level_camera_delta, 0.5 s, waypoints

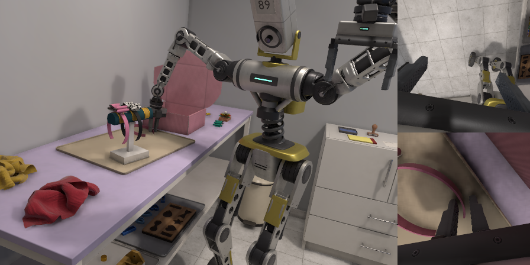R -197 478 1570, -8 100 -1, 81 7 58, 19. L 356 57 701, 0 100 0, -74 0 67, 110. Base. Camera 498, 3 29 96, 100 -9 0

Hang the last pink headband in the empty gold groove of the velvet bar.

R500500500500500500481 B500500500
